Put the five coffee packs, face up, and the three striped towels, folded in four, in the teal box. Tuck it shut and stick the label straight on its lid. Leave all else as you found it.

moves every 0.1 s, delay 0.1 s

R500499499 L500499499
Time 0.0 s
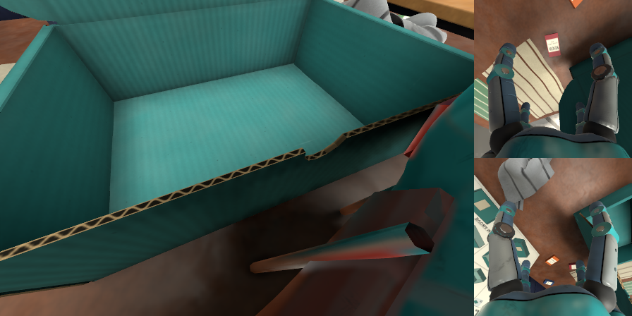C557 R535480340501600499419500441126t500427623i572500623m500572623r428500623e605439325 L443481314500600501581500559126t500573623i573500623m500427623r427500623e410442251 E464557

R501497499 L501497499
R501494499e500498501 L501494499e501495500
R501490499e500495501 L501490499e501490499
R500487499e500491501 L501486499e501486499
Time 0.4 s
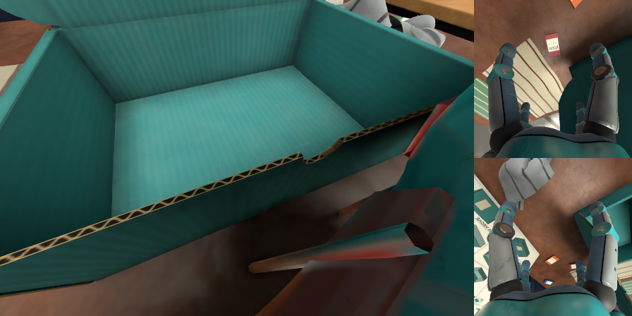C557 R535479339501600499419500441126t500427623i572500623m500572623r428500623e605439326 L443481314500600501581500559126t500573623i573500623m500427623r427500623e410442251 E464557

R500483499e499487501 L500482499e502483499
R501479500e499485501 L500479499e502480499
R501475500e499484501 L500476499e503478499
R500475499e498484502 L501475500e503478499
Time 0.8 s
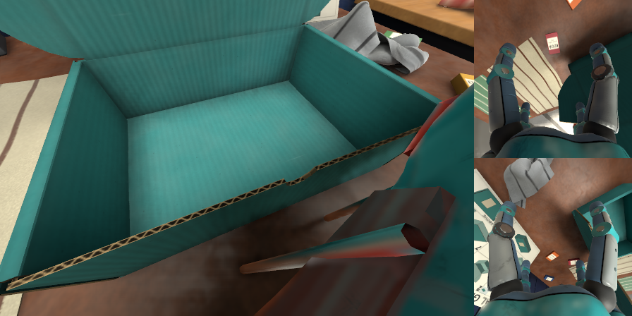C557 R535478340501600499419500442126t500427623i572500623m500572623r428500623e605441326 L443480314500600501581500559126t500573623i573500623m500427623r427500623e411441250 E464557

R500477499e499483501 L501476499e502479499
R501478499e500482500 L500477499e501479499
R501478499e500482501 L500478499e501479499
R500477499e499481501 L501477499e502478499
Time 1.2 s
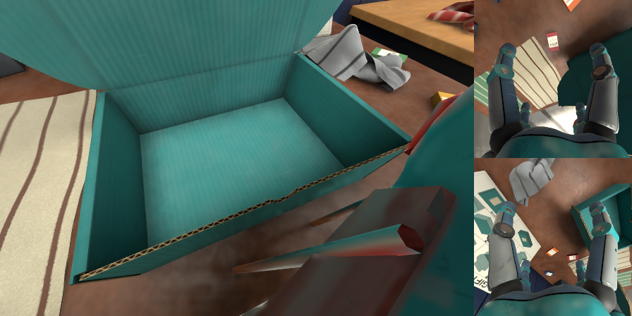C557 R535478340501600499419500441126t500427623i572500623m500572623r428500623e604443327 L443479314500600501581500559126t500573623i573500623m500427623r427500623e412441250 E464557

R500478499e499481501 L501479500e501479499
R500479499e500481500 L501479500e501479499
R501478500e500481500 L500478499e501479499
R501478500e500483501 L500479499e501480499
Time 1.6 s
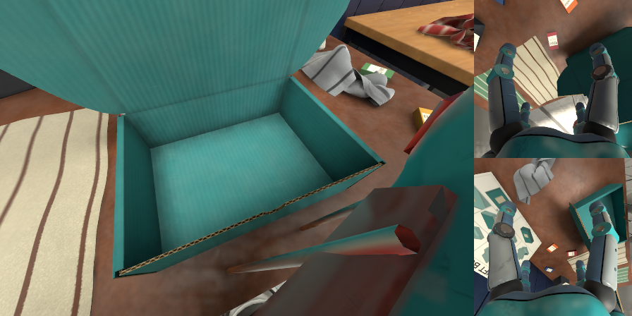C557 R535478340501600499419500442126t500427623i572500623m500572623r428500623e604443327 L443480314500600501581500559126t500573623i573500623m500427623r427500623e413441249 E464557

R500478499e499483501 L501478499e501479499
R500479499e499482501 L501479499e501480499
R500480499e500483501 L500480499e500481500
R501479499e500482501 L500479500e500480500
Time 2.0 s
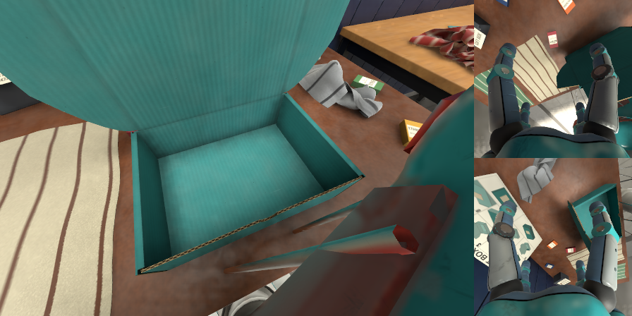C557 R535479340501600499419500442126t500427623i572500623m500572623r428500623e603445328 L443480314500600501581500559126t500573623i573500623m500427623r427500623e413441249 E464557

R501477499e500480500 L501477500e501478500
R501477499e499480500 L501477499e501478499
R500480499e499482501 L500480499e500481499
R500480499e499483501 L500480499e500481500
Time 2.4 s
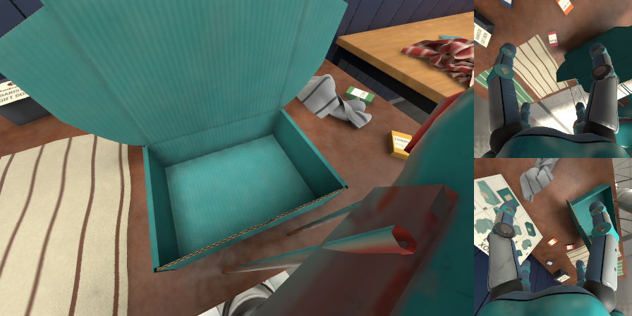C557 R535479340501600499419500442126t500427623i572500623m500572623r428500623e603446328 L443480315500600501581500559126t500573623i573500623m500427623r427500623e414440249 E464557

R500478500e499482501 L501478499e500480500
R501478500e499482501 L501478499e500479500
R501478499e500481501 L501477499e500479500
R500477499e499480501 L500477499e500478500
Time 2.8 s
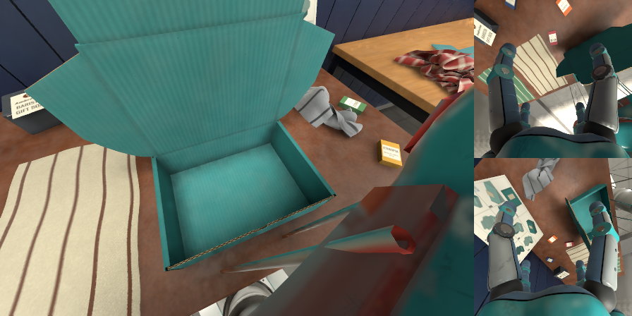C557 R535479340501600499419500442126t500427623i572500623m500572623r428500623e603447328 L443480314500600501581500559126t500573623i573500623m500427623r427500623e414441249 E464557

R500477499e499480501 L500478500e500478500
R501477499e499481501 L500477500e500478500
R501477499e499481501 L501476499e500478500
R501477499e499481501 L501477499e500478499
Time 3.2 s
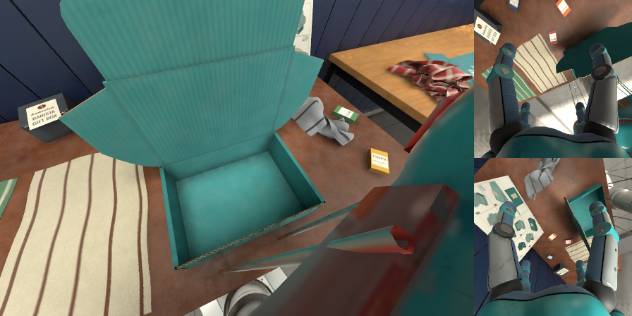C557 R535479340501600499419500442126t500427623i572500623m500572623r428500623e603448329 L443480315500600501581500559126t500573623i573500623m500427623r427500623e414441249 E464557

R500479499e499482501 L501479499e500480499
R500483499e500485501 L500483499e499482500
R501487499e500487501 L500487499e498485500
R501491499 L501491499e499491500
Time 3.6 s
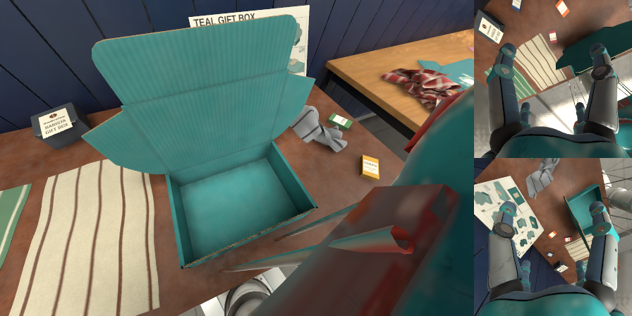C557 R535481340501600499419500442126t500427623i572500623m500572623r428500623e603450329 L443482315500600501581500558126t500573623i573500623m500427623r427500623e414441249 E464557

L501495499
hold
hold
hold
E501500
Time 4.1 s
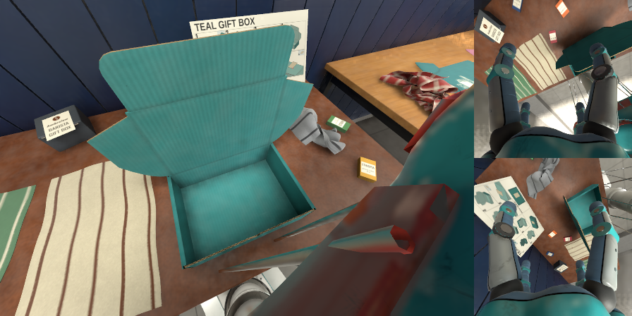C557 R535481340501600499419500442126t500427623i572500623m500572623r428500623e603450329 L443482315500600501581500559126t500573623i573500623m500427623r427500623e414441249 E464557

E514497
E542492
E575487
E601482
E609480
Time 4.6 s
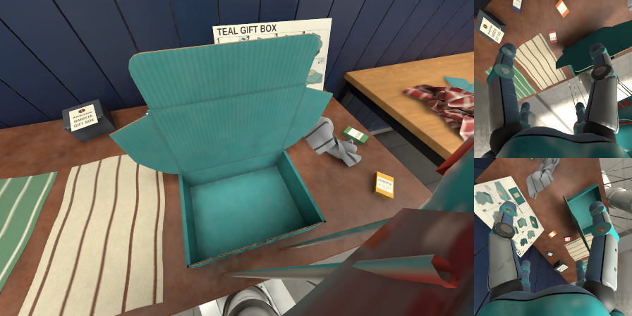C555 R556481330500600499409500459126t500427623i572500623m500572623r428500623e620451306 L461483324500600501591500541126t500573623i573500623m500427623r427500623e419442265 E475554

E598482
E569488
hold
hold
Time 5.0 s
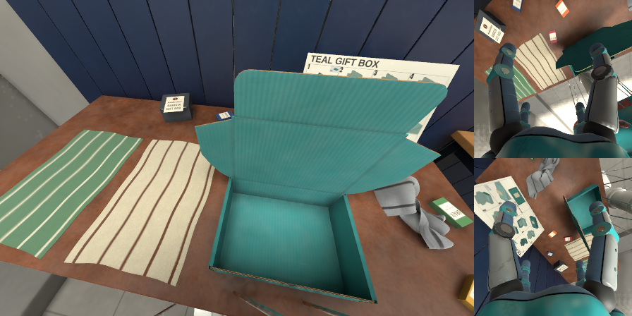C551 R591483300500600499400500498126t500427623i572500623m500572623r428500623e641452253 L500484331500600501600500503126t500573623i573500623m500427623r427500623e439443293 E498550

hold
hold
hold
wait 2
E491500
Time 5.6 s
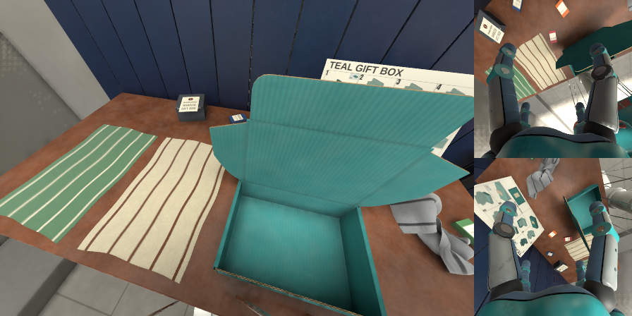C550 R593483297500600499400500501126t500427623i572500623m500572623r428500623e641452248 L504484331500600501600500499126t500573623i573500623m500427623r427500623e441443295 E500550

E468501
E435502
E402503
E377504
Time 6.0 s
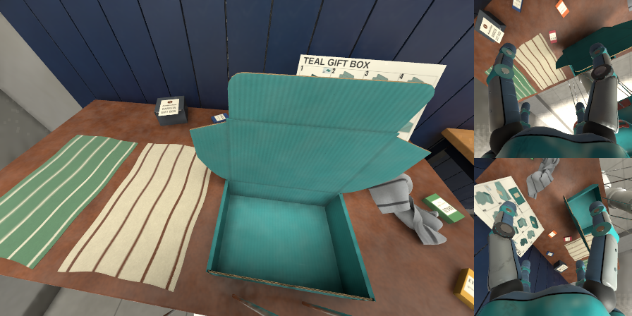C551 R575483316500600499402500478126t500427623i572500623m500572623r428500623e633452280 L480484329500600501597500522126t500573623i573500623m500427623r427500623e428443280 E487550

E364505
E365505
E380504
E407503
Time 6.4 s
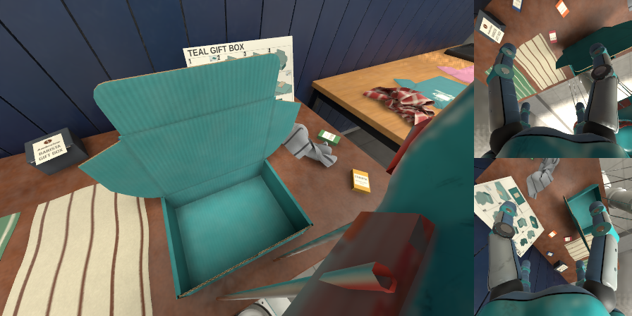C552 R515482343501600499431500428126t500427623i572500623m500572623r428500623e583452345 L429483302499600501569500572126t500573623i573500623m500427623r427500623e412443232 E453552

E443502
hold
hold
hold
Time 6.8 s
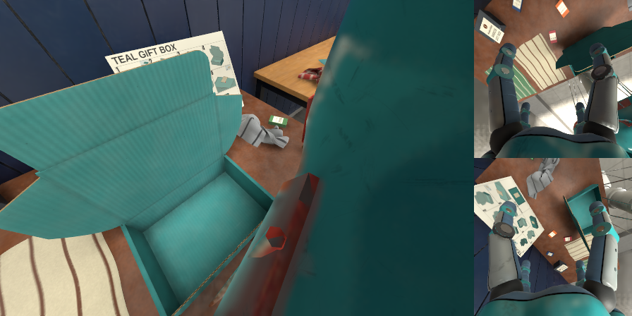C552 R492482344501600499446500416126t500427623i572500623m500572623r428500623e559451359 L416483287499600500554500584126t500573623i573500623m500427623r427500623e413443215 E442552

hold
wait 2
R506501505501499500500t500503500i497500500m500497500r503500500
R512505510t500512500i489500500m500489500r511500500e519490494
R518509515500499500500i488500500m500488500r512500500
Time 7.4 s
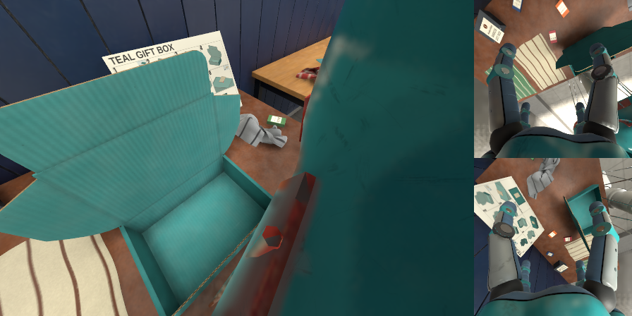C552 R493483346501600500447501415126t500430623i570500624m500570624r430500624e563450358 L416483286499600500554500584126t500573623i573500623m500427623r427500623e413442215 E442552

R523512520500499501500t500510499i490500499m500490499r510500499
R526516524500498501500t500507499i492500499m500492499r508500499
R528519527500497500500t500505500i496500500m500496500r504500500
R528522527500498500500t500499501i496500501m500496501r504500501
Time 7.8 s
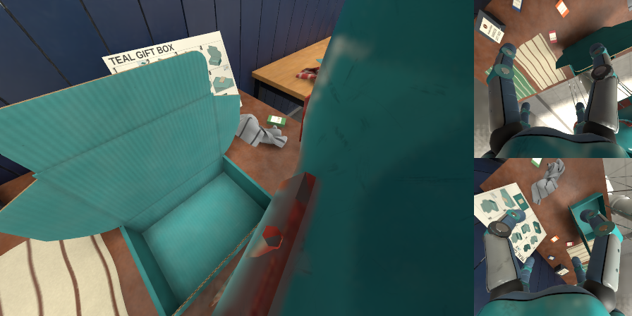C552 R503490355500600500449500414100t500443623i557500623m500557623r443500623e577444351 L416483286499600500554500584126t500573623i573500623m500427623r427500623e413443215 E442552

R528523526501498501500t500506502i481500500m500481500r519500500
R527525525501497501500t500501500i499500500m500499500r501500500
R526527525501497500500t500503500i497500500m500497500r503500500
R524530524500498500500t500499499i508500500m500508500r492500500
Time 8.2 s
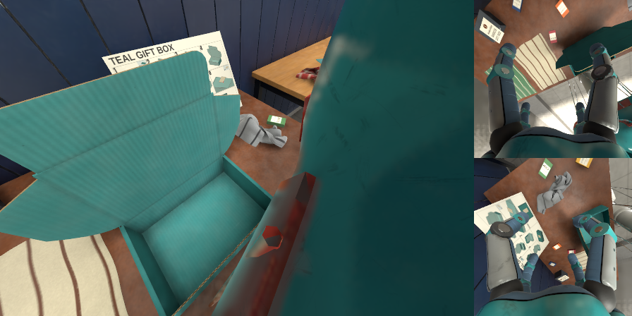C552 R516501367500600500453500412089t500446624i548500624m500548624r452500624e585438344 L416483286499600501554500584126t500573623i573500623m500427623r427500623e413443215 E442552

R522532522500498500500i505500499m500505499r495500499
R521534519501497500500
R520536518501497500500
R519537516500497500500i501500500m500501500r499500500
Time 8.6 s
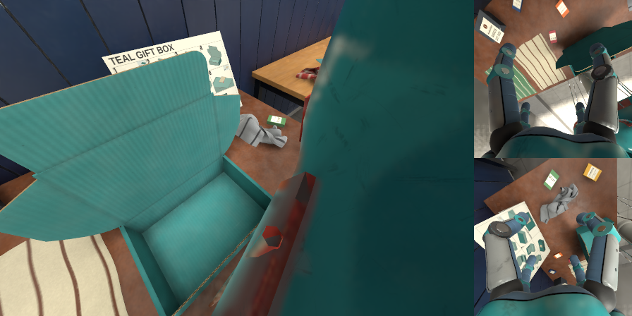C552 R525517376500600500457501410095t500446623i554500623m500554623r446500623e586438344 L416483286499600501554500584126t500573623i573500623m500427623r427500623e413443215 E442552

R518539514500497500500
R517540512501497500500
R516540510501497500500
R515541509500497500500
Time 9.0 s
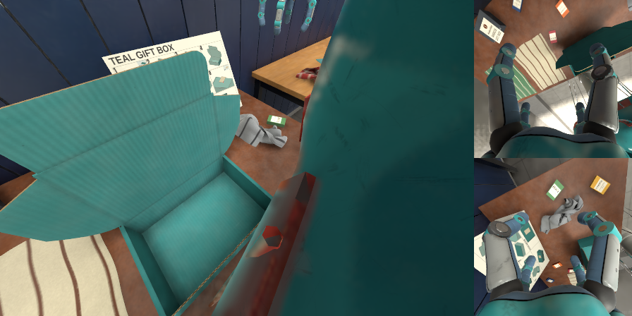C552 R533535382500600500461500408096t500446623i554500623m500554623r445500623e584444347 L416483286499600501554500584126t500573623i573500623m500427623r427500623e413443214 E442552

R514541508500497500500
R513542506501497500500
R512542504501498500500
R510537503501498500500
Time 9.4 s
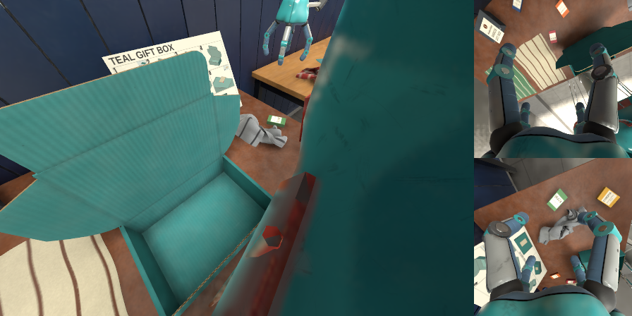C552 R539554385500600500465500406096t500446623i554500623m500554623r445500623e582454351 L416483286499600501554500584126t500573623i573500623m500427623r427500623e413443214 E442552

R508531501500498500500
R505523500500498500500
R504516500
R502508500
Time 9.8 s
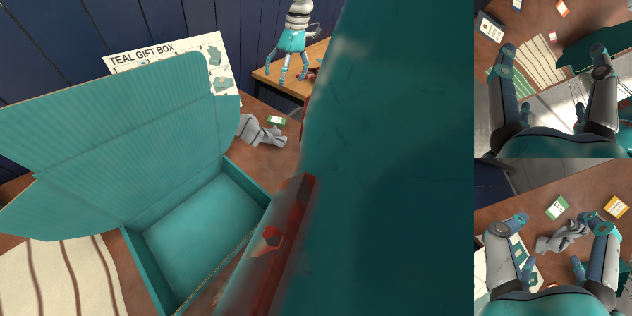C552 R542567386500600500468500405096t500446623i554500623m500554623r445500623e581462353 L416483286499600501554500584126t500573623i573500623m500427623r427500623e413443214 E442552

hold
hold
hold
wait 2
R501497499
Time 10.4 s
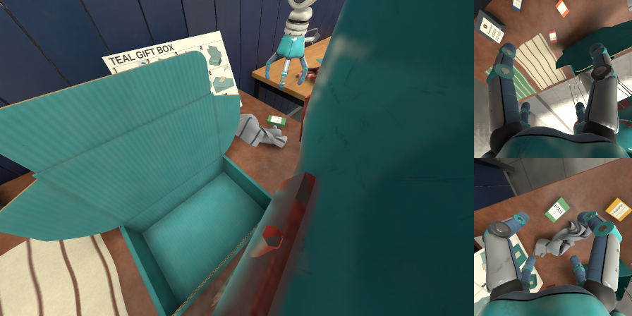C552 R543569386500600500468501405096t500446623i554500623m500554623r445500623e581462353 L416483286499600500554500584126t500573623i573500623m500427623r427500623e413443215 E442552

hold
hold
hold
R501505500t500498500i502500500m500502500r498500500
R501513499
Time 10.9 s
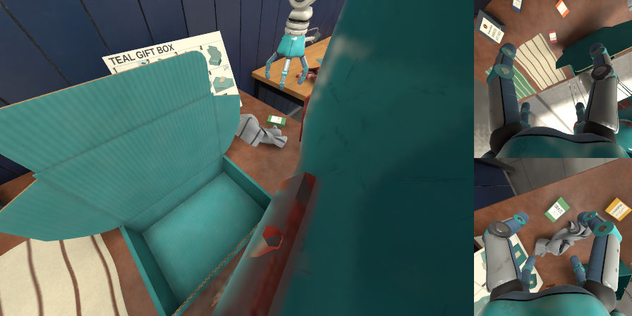C552 R543569386500600501468501405096t500446623i555500623m500555623r445500623e581463353 L416483286499600500554500584126t500573623i573500623m500427623r427500623e413443215 E442552

R501521498t500498500
R501527499
R501533498
R501536498
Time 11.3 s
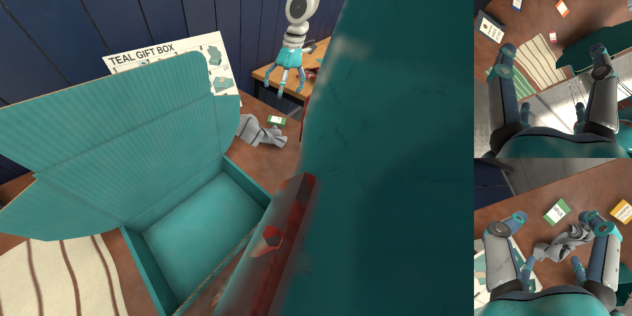C552 R543579385500600500468500405099t500443623i556500623m500556623r444500623e579472354 L416483286499600501554500584126t500573623i573500623m500427623r427500623e413443215 E442552

R502538498
R502537498
R501533498500500501500
R501527499
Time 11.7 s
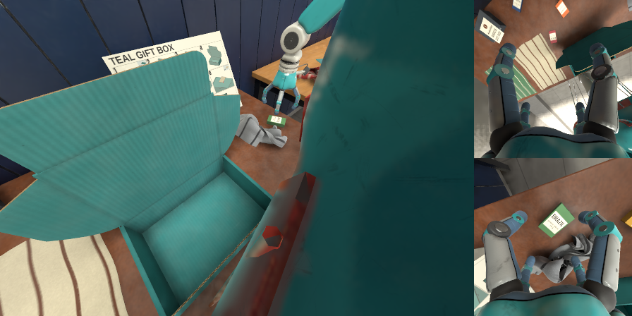C552 R544596384500600500468500405099t500443623i556500623m500556623r444500623e575486354 L416483286499600501554500584126t500573623i573500623m500427623r427500623e413443215 E442552

R501520499
R501514499
R500507499
hold
